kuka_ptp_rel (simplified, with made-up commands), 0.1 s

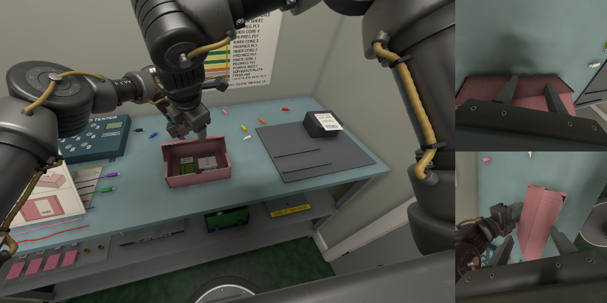R joints 130 -3 -110 100 -66 14 73, 519 17 233, 37 1 -93, -80 -51 -32, 75. L joints 100 0 -126 53 -47 46 -22, 642 26 55, -12 -36 -93, 2 -93 36, 54. Torso joints 706. Base. Head -10 47. Camera 128 -13 541, 67 -12 -73, -17 -98 0

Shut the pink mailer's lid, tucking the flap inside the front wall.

R: PTP_REL {A1 -0.13, A2 -0.26, A3 0.07, A4 0.92, A5 -0.10, A6 -0.96, A7 1.00}
L: PTP_REL {A1 -0.01, A2 0.11, A3 0.07, A4 0.17, A5 0.01, A6 -0.13, A7 0.01}
